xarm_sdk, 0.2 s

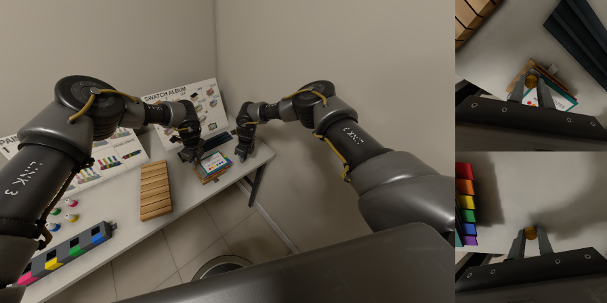R 603 -202 815, 0 -1 -100, 66 -75 0, 24. L 583 39 872, 0 0 -100, 75 -66 0, 24. Base. Head -12 49. Camera 127 -16 1449, 65 -13 -75, -20 -98 0
right.set_servo_cartesian([603.3, -201.8, 814.7, 179.8, 0.3, 41.4])
right.set_gripper_position(186)
left.set_servo_cartesian([582.5, 38.7, 872.0, 180.0, -0.2, 48.8])
left.set_gripper_position(188)
base.move(0.0, 0.0, 0.0)
head.move(-11.8, 48.7)

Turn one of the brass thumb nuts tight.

right.set_servo_cartesian([603.2, -201.8, 814.5, 179.8, 0.2, 41.5])
right.set_gripper_position(141)
left.set_servo_cartesian([582.7, 38.6, 871.8, 180.0, -0.2, 62.3])
left.set_gripper_position(266)
